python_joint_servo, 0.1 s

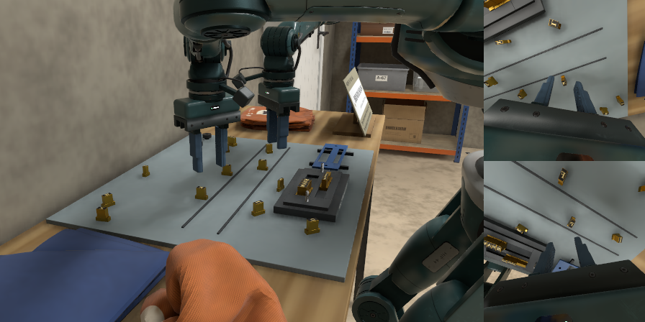R joints 90 27 -105 110 -95 76 -138, 387 -62 83, 0 1 -100, 66 -75 0, 39. L joints 93 35 -106 100 -91 75 32, 459 136 91, 1 0 -100, 54 84 0, 39. Torso joints 394. Base. Camera 144 796 355, 33 -88 -34, -94 -35 -1
right.servo_j([1.573, 0.466, -1.830, 1.919, -1.660, 1.320, -2.405])
right.gripper.move(0.039)
left.servo_j([1.615, 0.608, -1.851, 1.740, -1.581, 1.307, 0.554])
left.gripper.move(0.039)
torso.move(0.394)
base.move(0.000, 0.000, 0.000)

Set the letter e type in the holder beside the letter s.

right.servo_j([1.580, 0.492, -1.839, 1.895, -1.650, 1.319, -2.744])
